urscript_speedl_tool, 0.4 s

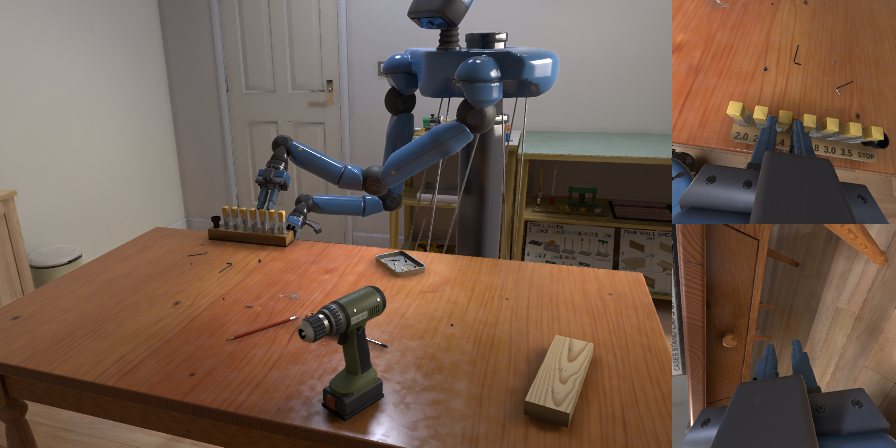R -217 720 1829, -37 53 -77, -20 76 62, 22. L -236 508 1661, -24 71 -66, -94 0 34, 22. Base. Camera 1367, -1 32 95, 100 3 0

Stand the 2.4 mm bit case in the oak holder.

speedl(in_tool([0.000, 0.000, 0.000, 0.00, 0.00, 0.00]), a=5) # right
rq_move(197) # right
speedl(in_tool([0.015, -0.001, -0.122, -0.01, 0.11, 0.00]), a=5) # left
rq_move(93) # left
set_base([0.000, 0.000, 0.000])
